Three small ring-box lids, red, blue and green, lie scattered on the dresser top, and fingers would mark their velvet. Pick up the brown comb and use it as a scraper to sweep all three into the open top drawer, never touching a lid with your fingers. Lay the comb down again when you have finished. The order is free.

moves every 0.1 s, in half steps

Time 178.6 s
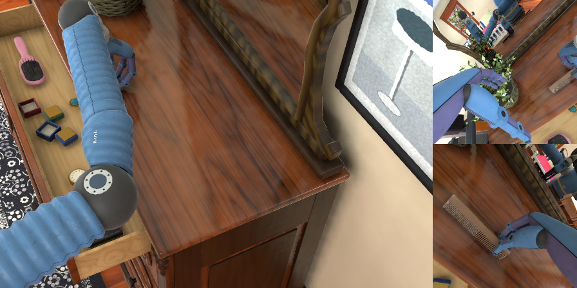C551 R445762518488598486585517549002t515527645i523543642m506545641r490546637e460711391 L406706565500600500411500454116t515527639i523389642m506389642r489388637e307745552

R506498500
R506496500t499500500i500501500m500501500r500501500
R506496500t500499500i500501499m500501499r500501500
R506494500m500502499r500501500
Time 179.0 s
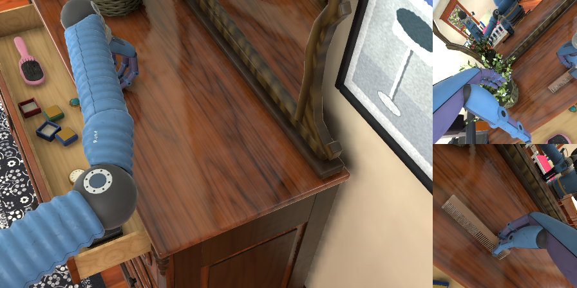C551 R446762519488598486585517549006t514525644i523546642m506547641r490548638e460711392 L406706565500600500411500454116t515527639i523389642m506389642r489388637e307745552

R506494500t500495500i500505500m500505500r500505500
R506494500t500490500i500513500m500512501r500510499
R504496499t500487500i500517501m500515502r500511499
R503496500t500489499i500517500m500515501r500515500
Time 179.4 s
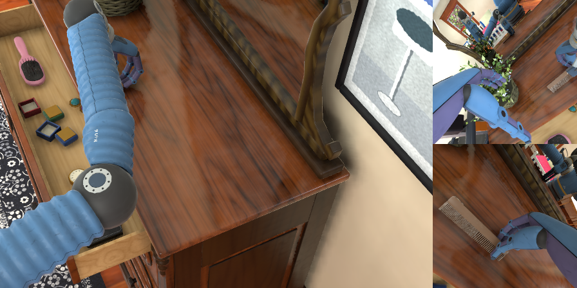C551 R447762519488598486585517549027t514516644i523558642m506558641r490557637e459711392 L406706565500600500411500454116t515527639i523389642m506389642r489388637e307745552

R504494502t500490499i500513500m500513500r500515500
R504494502t501490499i500511500m500512500r500512500
R504496499t500488498i500511500m500511500r500512500
R504494499t500488498i500511500m500511500r500512500
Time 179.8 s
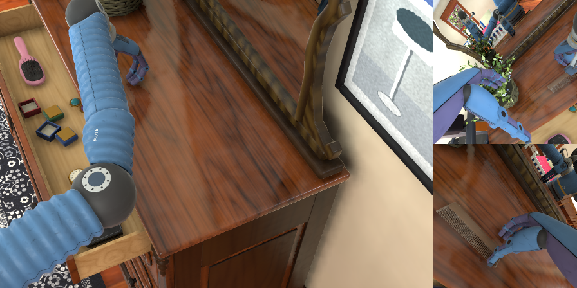C551 R448762520488598486585517549055t515504643i523574642m506575642r490574637e459711392 L406706565500600500411500454116t515527639i523389642m506389642r489388637e307745552

R504482499t500489498i500511500m500511500r500512500
R500466497t500488499i500511500m500511500r500511500
R496446495t500490501i500511500m500511500r500511500
R495430491t500489499i500511500m500511500r500511500
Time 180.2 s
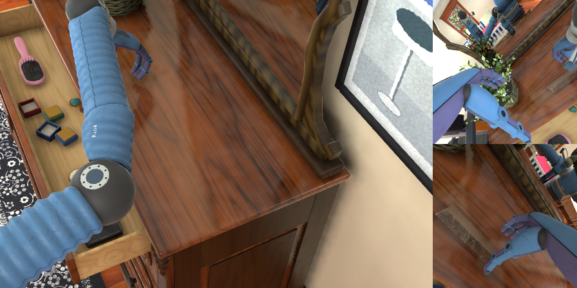C551 R449756520488598486585517549083t515491642i523589642m506589642r490589637e458708392 L406706565500600500411500454116t515527639i523389642m506389642r489388637e307745552

R485422476t500488498i500511500m500511500r500511500
R472422458t500488497i500511500m500510500r500511500e499438477
R460430439t500489497i500510500m500510500r500511500e507434465
R455434430i500510500m500511500r500511500
